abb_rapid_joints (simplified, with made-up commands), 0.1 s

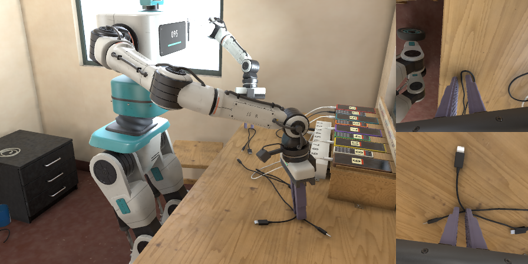R joints 77 31 -96 56 88 -64 0, 628 -255 18, 16 7 -98, -43 90 0, 14. L joints 87 85 -119 118 89 -47 -43, 345 321 21, 11 -32 -94, 95 31 0, 17. Torso joints 355. Base. Camera 663 -1071 557, -35 86 -37, 93 37 0
T_ROB_R: MoveAbsJ [77.5,30.6,-95.9,55.5,87.9,-63.8,0.3], v10, fine, tool0;
T_ROB_R: g_MoveTo 14.2;
T_ROB_L: MoveAbsJ [87.4,84.6,-118.9,117.7,89.2,-47.1,-43.5], v10, fine, tool0;
T_ROB_L: g_MoveTo 17.0;
Set_torso [354.7];
Set_base [0.0,0.0,0.0];

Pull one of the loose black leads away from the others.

T_ROB_R: MoveAbsJ [77.3,30.4,-96.0,55.3,87.9,-63.7,0.1], v20, fine, tool0;
T_ROB_R: g_MoveTo 30.0;
T_ROB_L: g_MoveTo 29.9;
